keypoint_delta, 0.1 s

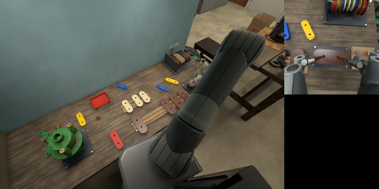R 427 762 685, -24 89 38, 83 -1 55, 143, tips 0 -85 177, 30 120 161, 0 82 179, -30 118 163. Base. Head -23 55. Camera 852, 0 82 57, 100 0 0

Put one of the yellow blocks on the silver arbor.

R493465511524509488499511473t500509499i500504496m500493499r500506494 B500500500
